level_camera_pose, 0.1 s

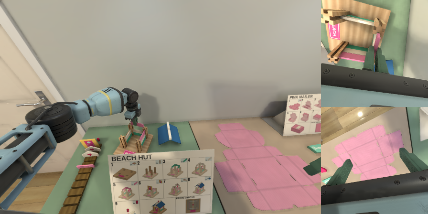R 489 329 124, 1 100 1, -100 1 10, 110. L -162 510 485, 1 100 0, 29 0 96, 5. Base. Head 5 38. Camera 662, 0 62 79, 100 0 0
R622582281501600501400501510110 L460627371501600500529500596005 B500500500 E500500

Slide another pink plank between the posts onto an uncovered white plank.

L459629371501600500529500596000
